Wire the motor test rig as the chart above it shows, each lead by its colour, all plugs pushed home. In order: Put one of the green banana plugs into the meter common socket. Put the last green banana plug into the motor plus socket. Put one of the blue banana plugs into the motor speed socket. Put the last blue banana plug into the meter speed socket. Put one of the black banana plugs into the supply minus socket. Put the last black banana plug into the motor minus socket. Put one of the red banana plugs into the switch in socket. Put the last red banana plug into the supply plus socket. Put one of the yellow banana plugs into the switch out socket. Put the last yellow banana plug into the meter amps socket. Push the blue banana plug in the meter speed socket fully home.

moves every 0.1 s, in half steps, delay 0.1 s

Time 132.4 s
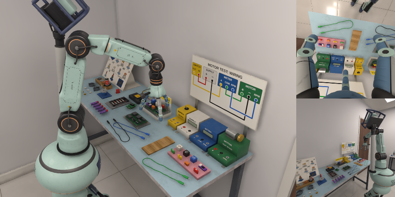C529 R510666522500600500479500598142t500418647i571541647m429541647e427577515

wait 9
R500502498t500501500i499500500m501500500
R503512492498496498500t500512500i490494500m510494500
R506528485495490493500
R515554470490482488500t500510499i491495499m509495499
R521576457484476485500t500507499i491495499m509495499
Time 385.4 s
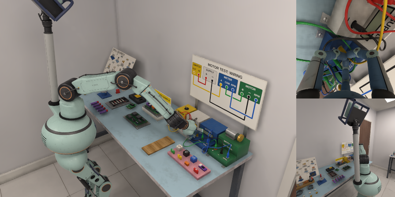C529 R574734564561568541556426538001t500496629i509505633m491505633e470641565

R500502500t500500498i488493489m512493489
R500500500t500489502i502501497m498501497
R498500499t500484504i509506500m491506500
R493494496t500486504i510507501m489507501
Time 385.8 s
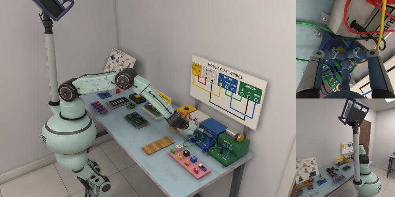C529 R574734564561568541556427538010t500486631i511506631m489506631e470641566

R489484491m490507501
R480468486i503502501m493505501
R470452480499500502500m495503501
R466422475498498503500m500500501
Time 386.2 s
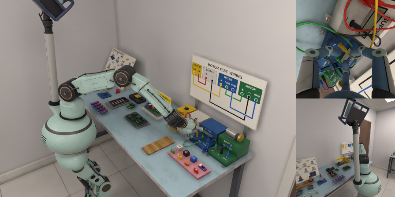C529 R570728561561568541557427538029t500478633i518511633m479513633e467633565

R464398474496498507500m502498500
R460388470497500510500t500501500m503498500
R458394461496500511500
R450408443496498511500
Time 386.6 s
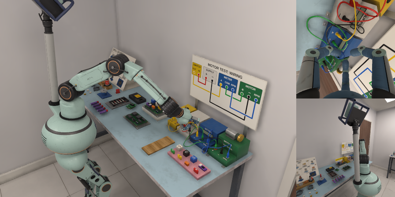C529 R561705554556573539560432541027t500479633i518511633m481511633e458617565

R442428424496498511500
R439450411497500510500
R443468408495500509500
R458482429496498507500
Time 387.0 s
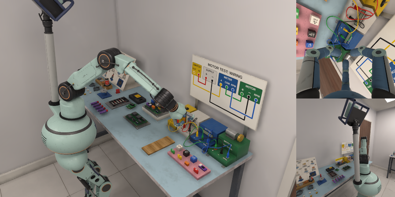C529 R548693537551578537565437543026t500479633i518511633m482511633e450610559

R473492454
R487498479498500503500
R495500493
hold
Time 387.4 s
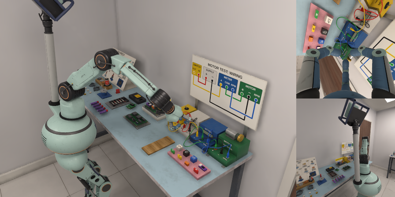C529 R544692530549579536566439544026t500479633i518511633m482511633e448610556

hold
hold
R501504514501498498500t500488501i510506501m490506501
R500512535505498496500t500485507i518510512m483510512
R502522564507496492500t500468513i527515513m473515513
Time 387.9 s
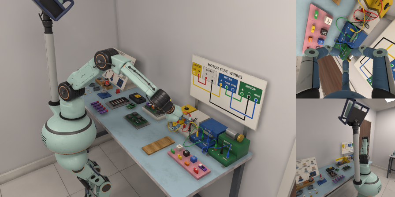C529 R544693534550578537565438544045t500470635i527516637m473515637e448609557

R505530586507492488500t500467511i527516509m473516509
R506534601508490486500i520511503m480511503
R504536607510490487500
R504536604510490487500
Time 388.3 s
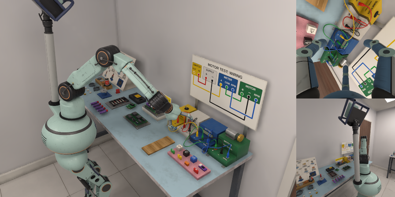C529 R546700555554571545556429544108t500438647i554531647m446531647e450607564

R503534597508492486500i501501500
R504526572506494490500
R501516545503496495500
R500508521504498498500
